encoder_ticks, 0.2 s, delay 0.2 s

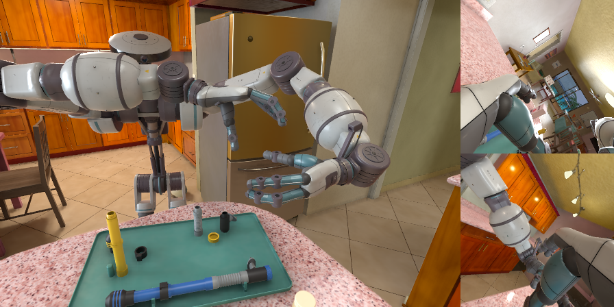R joints 121 15 -91 103 53 -32 55, 619 341 398, 33 48 -81, 34 74 58, 119, tips 21 -14 152, 30 130 154, 6 130 154. L joints -43 135 20 69 40 83 158, 725 331 342, -50 -87 -3, -86 49 12, 119, tips 21 14 152, 30 -130 154, 6 -130 154. Torso joints 543. Camera 1204 165 585, -91 17 -38, 17 98 2
3425,2219,1018,3218,2649,1684,2674,119,21,-14,152,30,130,154,6,130,154,1562,3586,2271,2832,2503,2994,3844,119,21,14,152,30,-130,154,6,-130,154,543

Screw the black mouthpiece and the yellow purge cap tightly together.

3423,2190,1038,3247,2758,1485,2716,119,21,-14,152,30,130,154,6,130,155,1563,3585,2270,2834,2503,2993,3843,119,21,14,152,30,-130,154,6,-130,154,543
